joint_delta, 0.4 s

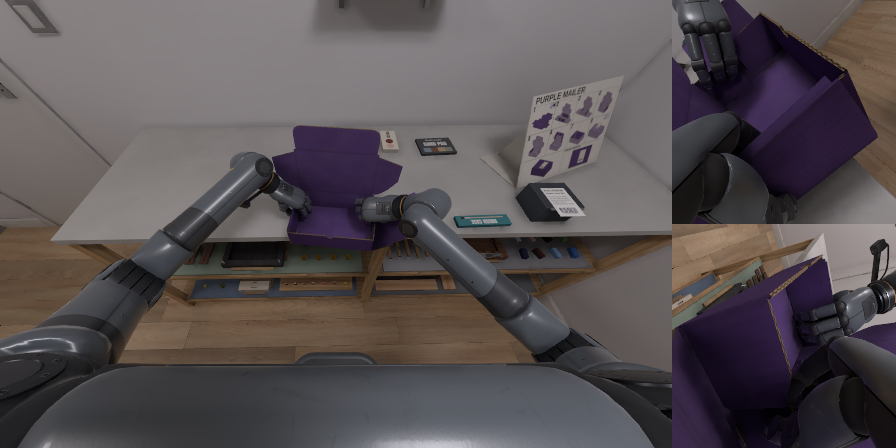R joints 9 39 -30 118 46 -50 -59, 548 -107 852, 60 1 -80, 2 100 3, 0, tips 21 41 123, 24 56 120, 6 54 116, -15 75 121. L joints 32 37 -33 90 76 -77 -63, 564 131 820, 9 3 -100, 10 99 4, 4, tips 16 -43 120, 25 -63 123, 6 -64 123, -14 -64 120. Torso joints 662. Base. Head 0 55. Camera 121 1 1406, 57 0 -82, 0 -100 0

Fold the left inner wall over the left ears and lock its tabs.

R514497498477516502491500t503517493i499486493m500495497r500501500 L453514515552469570464496t502485494i499510497m500505499r500503499 B500500500
